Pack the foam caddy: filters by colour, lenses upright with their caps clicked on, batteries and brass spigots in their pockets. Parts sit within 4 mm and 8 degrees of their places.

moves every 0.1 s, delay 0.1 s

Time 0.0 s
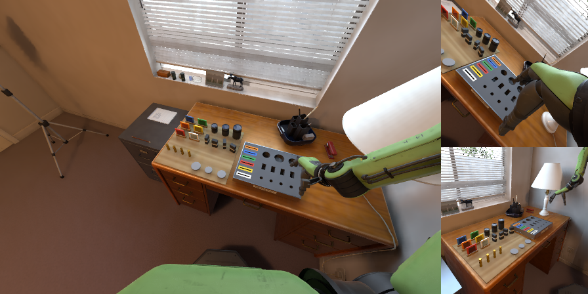C552 R573634319500600500504500600096t515488623i521606624m504606625r487607622e606522282 E503552

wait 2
Ri501500500r500489501
Ri502500500m501500500r500458494
Rm502500500r502437467
Rm502500500r503451448
Ri501500500r502480459
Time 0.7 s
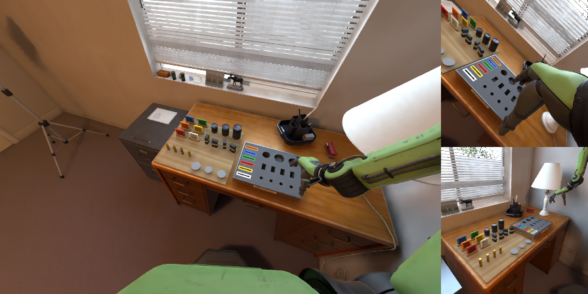C552 R573634319500600500504500600096t515488623i523605624m505606625r489549601e606522282 E503552

Rr501497481
Rr500499493
Rr500500495
Rr500501496 B500500503
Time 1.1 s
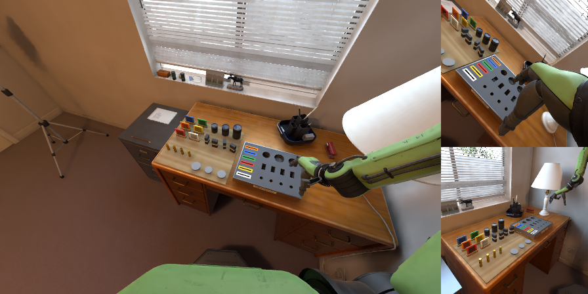C552 R573634319500600500504500600096t515488623i524605624m506606625r490539569e606522282 E503552

B500500510
B500500521
R499500501 B500500532
B500500542
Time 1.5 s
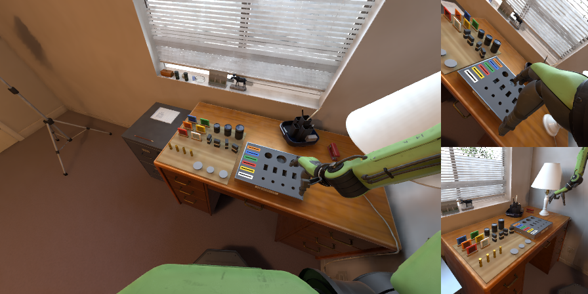C552 R572634319500600500504500600096t515488623i524605624m506606625r490540566e606522282 E503552

B500500550
B500500558
R499500500 B500500565
B500500570
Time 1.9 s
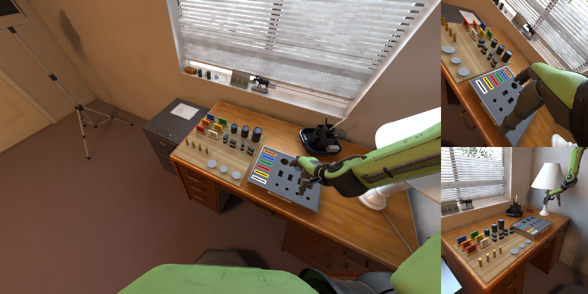C552 R572634319500600500504500600096t515488623i524605624m506606625r490540566e604522285 E503552

B500500575
R499499500 B500500578
R499499500 B500500580
B500500580
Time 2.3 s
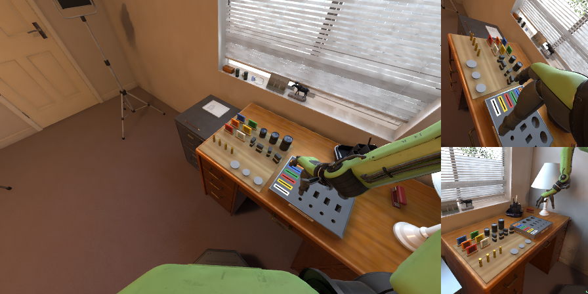C552 R572634319500600500504500600096t515488623i524605624m506606625r490540566e604521285 E503552

B500500580
B500500577
B500500574
B500500569
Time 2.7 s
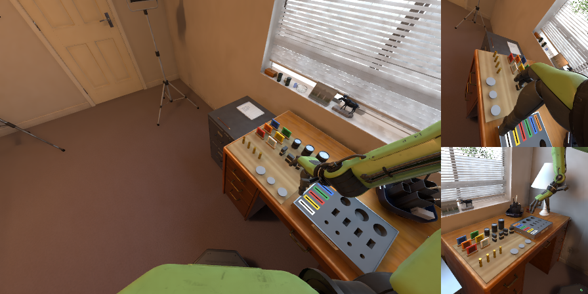C552 R572633319500600500504500600096t515488623i524605624m506606625r490540566e604521285 E503552

B500500561
B500500554
B500500546
R501500499 B500500538
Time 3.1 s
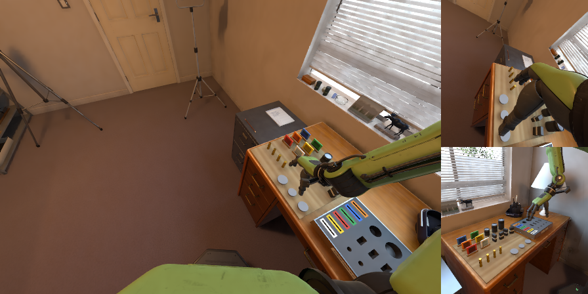C552 R572633319500600500504500600096t515488623i524605624m506606625r490540566e605521284 E503552

B500500527
B500500517
R501500499
B505500500
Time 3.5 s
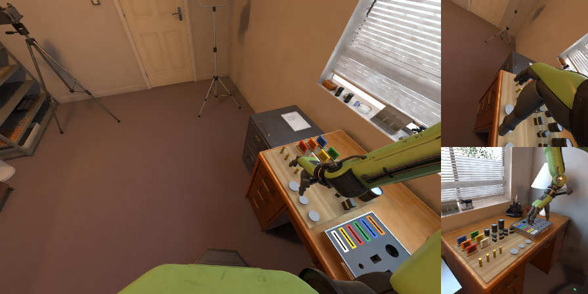C552 R572634319500600500504500600096t515488623i524605624m506606625r490540566e606522282 E503552

B515500497
B526500496
B536500495
B545500493
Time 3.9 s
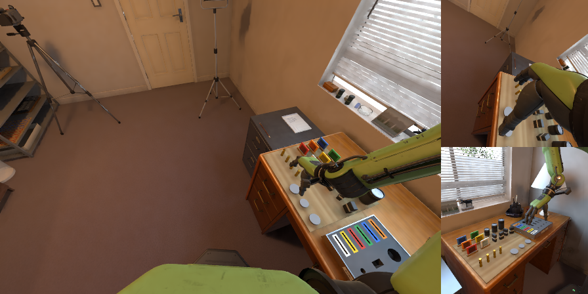C552 R573633319500600500504500600096t515488623i524605624m506606625r490540566e607522285 E503552

B552500492
B558499491
B563499491
B566499492
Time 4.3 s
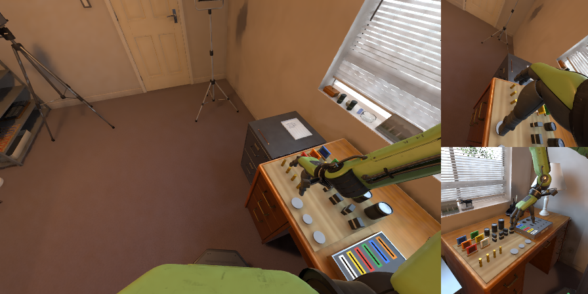C552 R573634319500600500504500600096t515488623i524605624m506606625r490540566e607522285 E503552

B568500492
B567499491
B566499490
B562499492
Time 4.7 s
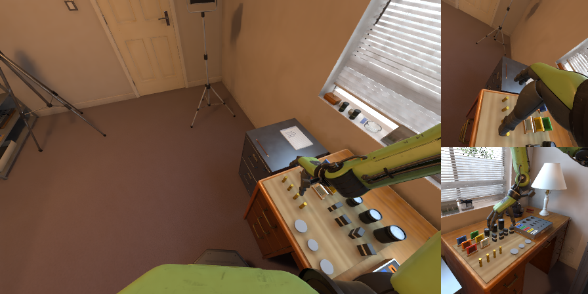C552 R573634318500600500504500600096t515488623i524605624m506606625r490540566e607522285 E503552

B556500494
B550500494
B542500494
B532500495
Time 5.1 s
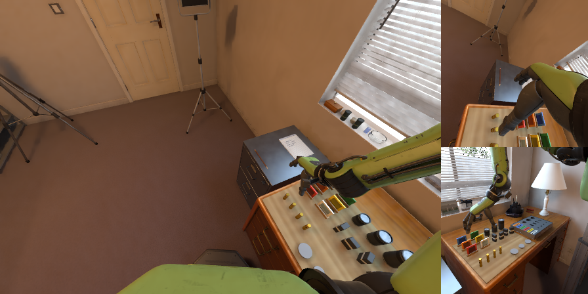C552 R573634318500600500504500600096t515488623i524605624m506606625r490540566e607522283 E503552

B521500497
B511500498
hold
hold
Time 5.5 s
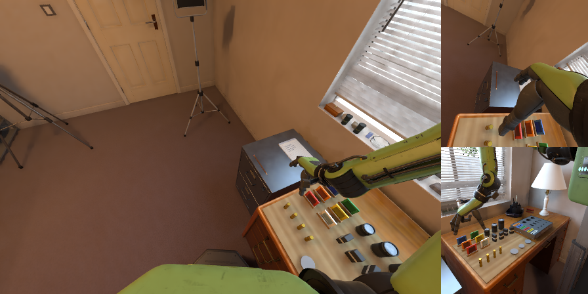C552 R573634318500600500504500600096t515488623i524605624m506606625r490540566e606522281 E503552

hold
hold
hold
E497500
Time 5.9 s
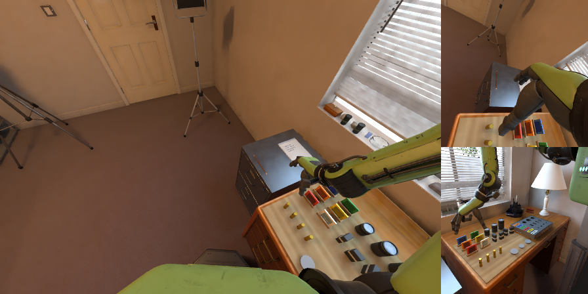C552 R573634319500600500504500600096t515488623i524605624m506606625r490540566e607522282 E503552

E479500
E449501
E418501
E400502
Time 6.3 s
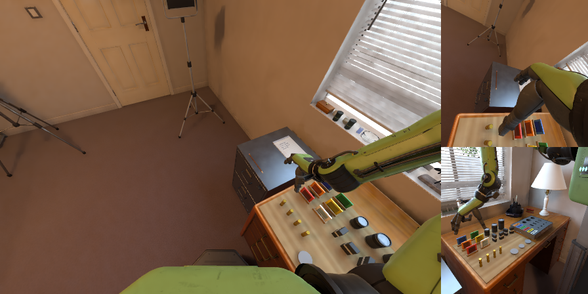C552 R561634327500600500492500600096t515488623i524605624m506606625r490540566e600522294 E496552

E404502
E428501
hold
hold
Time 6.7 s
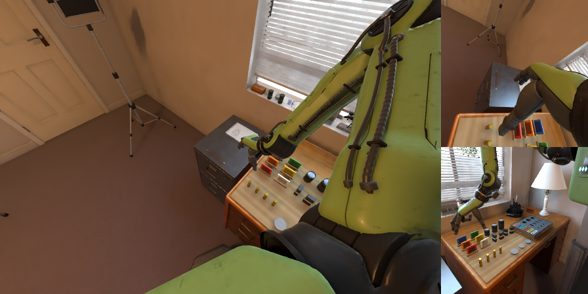C552 R524634342500600500458500591096t515488623i524605624m506606625r490540566e571522324 E476552

hold
hold
hold
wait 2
R513502501502506502500t500508501i500489501m500492500
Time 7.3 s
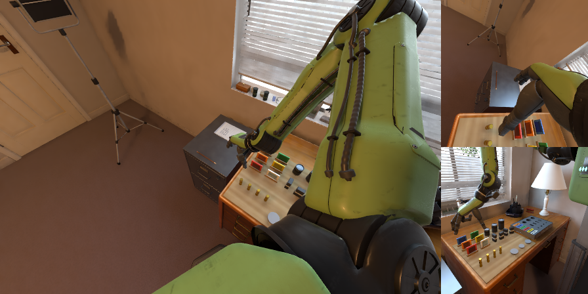C552 R517634343500600500453500588096t515488623i524605624m506606625r490540566e565522329 E472552

R527504503504512505500t500512501i500485501m500488500
R538512504503515506500t500513501i500487500m500488500
R543521504501516506500t500512500i500489500m500488500
R540524504500516506500t500513500i500488500m500488500
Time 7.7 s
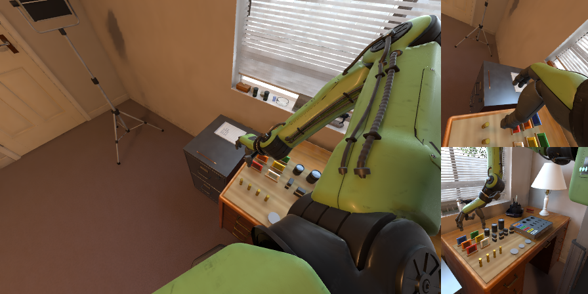C552 R529637345493600504469494595075t515501624i524590625m506593625r490540566e591538317 E472552

R534523503501515507500t500512500i500488500m500488500
R529520502503515506500t500512500i500488500m500488500
R525519501505516505500t500510500i500488500m500488500
R523518501505517502500t500509500i500488500m500488500
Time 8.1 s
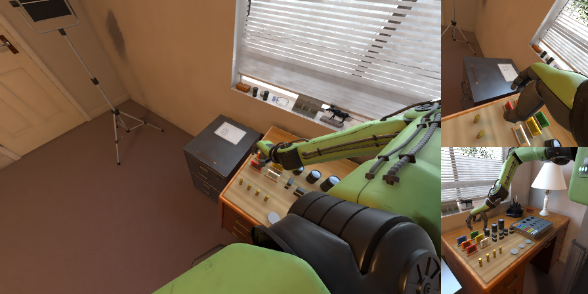C552 R542646346486599508489490599048t515514624i524576625m506580625r490540566e608556300 E472552

R520519502503517500500t500509500i500494500m500488500
R517520503502517497500t500510500i500495500m500495500
R517520504500518495500t500504500m500495500
R517520504498517494500t500504500
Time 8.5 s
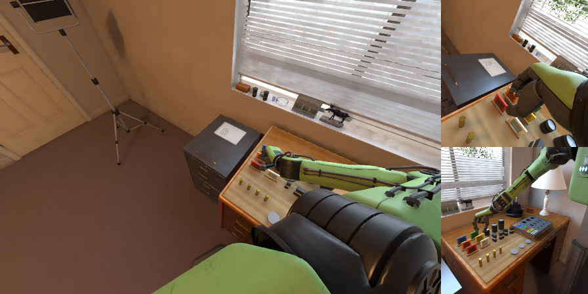C552 R552655348490598517518485597022t515528625i524564626m506566626r490540566e609589274 E472552

R519520504496516494500t500503499i500497499m500497499
R520521505494516494500t501511497i499494498m500494498r500500498
R521522506493516493500t500501500i500501500m501500500r500499500
R521523506492515494500i500502501m500501501r500500501
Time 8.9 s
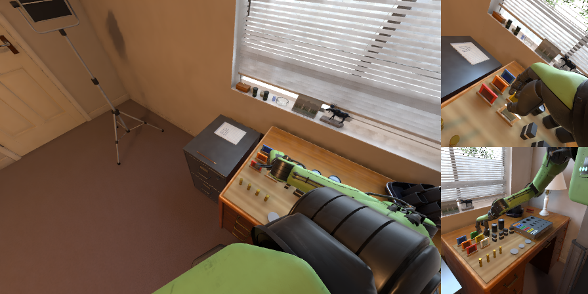C552 R561665349503599511540489591010t516535623i523559624m506560624r490540565e600606269 E472552

R522524505492515495500r500500501
R519523504493512496500
R515519503495509498500
R509511502497505499500
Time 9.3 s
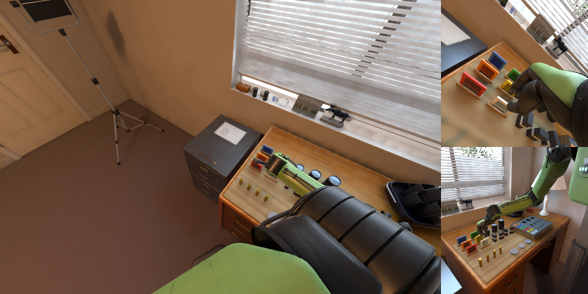C552 R569676350510599498556496582016t515531624i524562626m506562626r490540566e591614270 E472552

hold
hold
hold
hold
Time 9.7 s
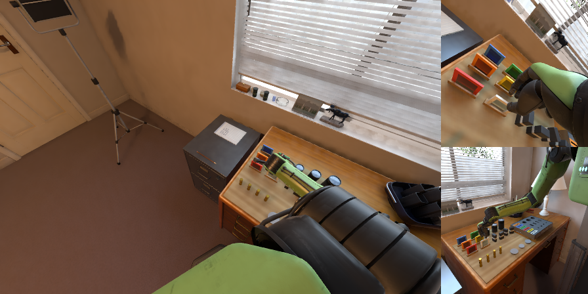C552 R571677351511599496559497581017t515531624i524562626m506562626r490540566e591614271 E472552

hold
R500511499500500502500
R499521498500500504500t500504500i500495500m500495500
R499521498500500504500t500505500
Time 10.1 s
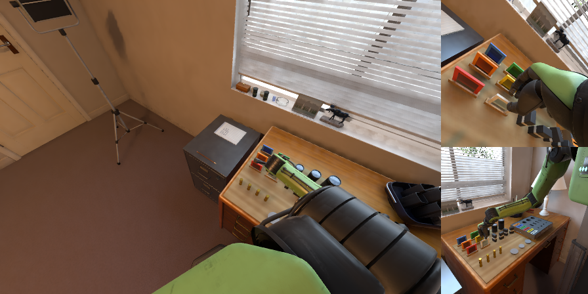C552 R571682350508600496559499581015t515531624i524561626m506561626r490540566e589615270 E472552

R500514500500500502500t500505500i500494500m500494500
R500508500t500505500i500494500m500494500
Rt500504500i500494500m500494500
R500500500500500500500t500505500i500495500m500495500
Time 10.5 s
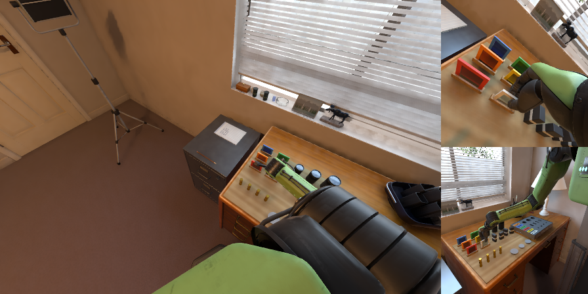C552 R571686350506600495559500581002t515536625i524554626m506554626r490540566e588617269 E472552

Rt501507497i499496498m500497498r500500499
Rt502516493i498493496m500494495r500500497
Rt502522490i497490495m499491494
Rt502521492r500500497
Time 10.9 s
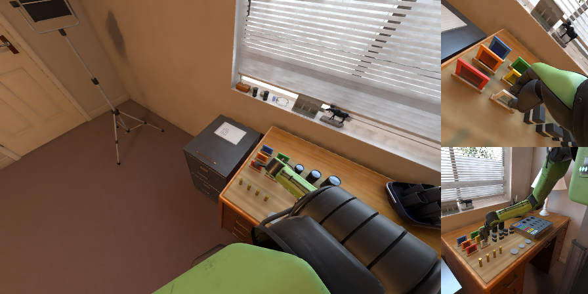C552 R571686350506600495559500581000t515539624i524553625m507554625r490540564e588617269 E472552

Rm499490495r500500497
R500498500
R499492500501501499500r500500497
R499484499501500498500
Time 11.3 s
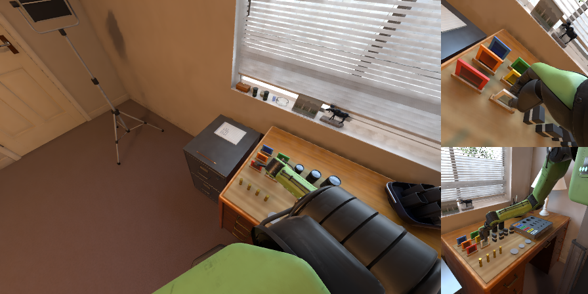C552 R571685350506600496559500581000t515539624i523554626m507554625r490540561e588617269 E472552

R497478494502494497500r500501497
R495477489502489497500
R494481486502485498500
R493485484502483499500r500501499
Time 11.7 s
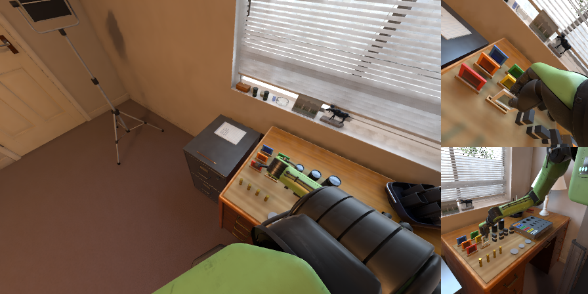C552 R569675347510599500547495588000t515539624i523554626m507554625r490541557e597609267 E472552

R492489484500482499500
R491491484499482499500
R492493483499483499500r500501499
R492495483498483500500
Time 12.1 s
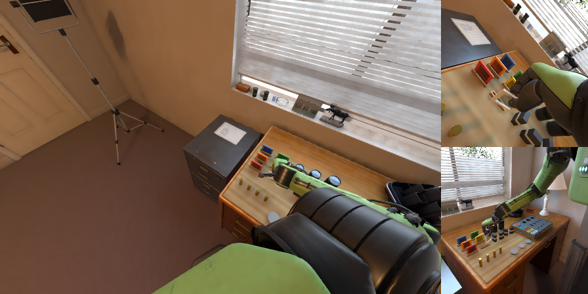C552 R566671340512599503522494597000t515539624i523554626m507554625r490542556e606598266 E472552

R492498483498483500500
R493501485497485500500
R496502490498492500500
hold
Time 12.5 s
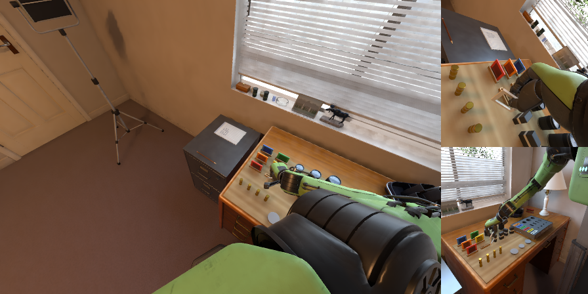C552 R563670334511599503502497600000t515539624i523554626m507554625r490543556e610591266 E472552

hold
hold
B500500499
B500500494
B500500484
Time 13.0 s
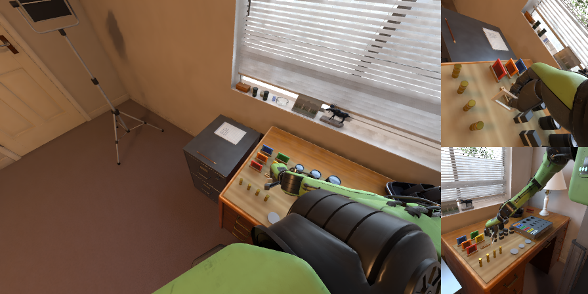C552 R564671334511599502502497600000t515539624i523554626m507554625r490543556e610591266 E472552

B500500471
R501500499 B500500459
B500500449
B500500441
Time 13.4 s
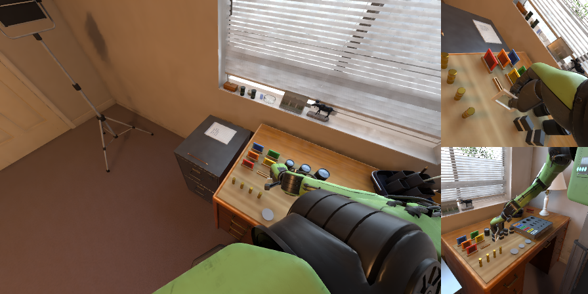C552 R564671334511599502502498600000t515539624i523554626m507554625r490543556e610591266 E472552

B500500434
R501499500 B500500428
B500500424
B500500422
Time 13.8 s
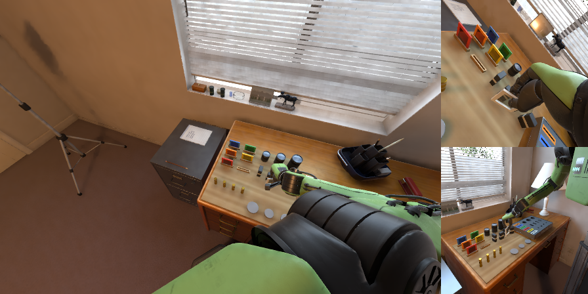C552 R564671334511599502502498600000t515539624i523554626m507554625r490543556e611590266 E472552

B500500422
B500500423
B500500427
B500500432
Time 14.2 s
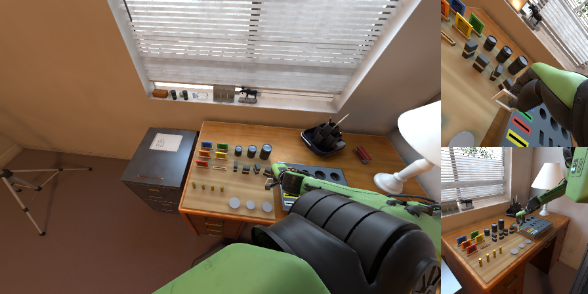C552 R564671334511599502502497600000t515539624i523554626m507554625r490543556e611590266 E472552

R499500500 B500500439
B500500448
B500500458
B500500469
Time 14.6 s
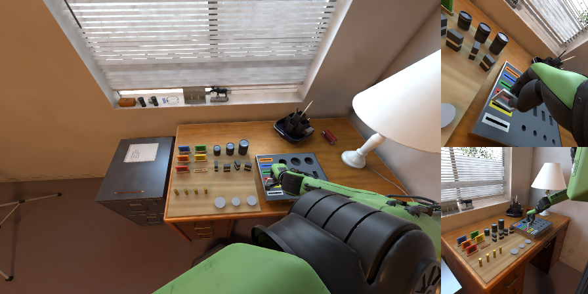C552 R564671334511599502502497600000t515539624i523554626m507554625r490543556e610590266 E472552

R499500500 B500500481
R498500500
R498500501500499500500
hold
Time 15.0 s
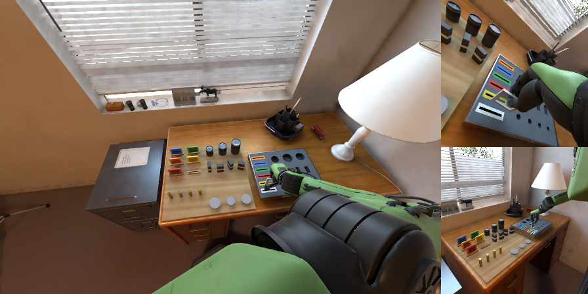C552 R563671334511599503502497600000t515539624i523554626m507554625r490543556e610591266 E472552

R500500500500500500500
hold
Rt503519492
hold
hold
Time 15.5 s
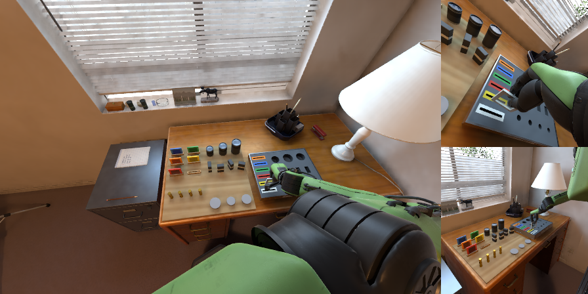C552 R563671334511599503502497600000t515539624i523554626m507554625r490543556e610591266 E472552

R498502495499495500500
R497504491498490501500
R497508490498489502500
R498511492499491502500
